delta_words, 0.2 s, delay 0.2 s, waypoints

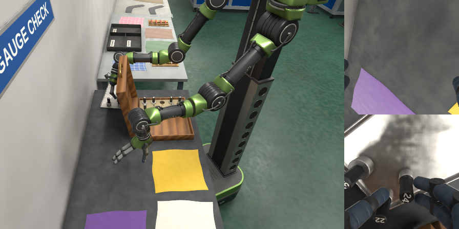R -282 956 1241, 6 99 -8, 46 4 89, 30, tips 0 -24 146, 12 23 147, -12 23 146. L -123 880 671, -43 88 -21, 79 48 39, 126, tips 0 75 145, 12 -74 147, -12 -74 147. Base. Camera 1015, 5 66 75, 100 -7 0

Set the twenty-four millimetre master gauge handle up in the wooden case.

R right 0 close 13t500508500i500492500m500494501 L right 0 B500500500
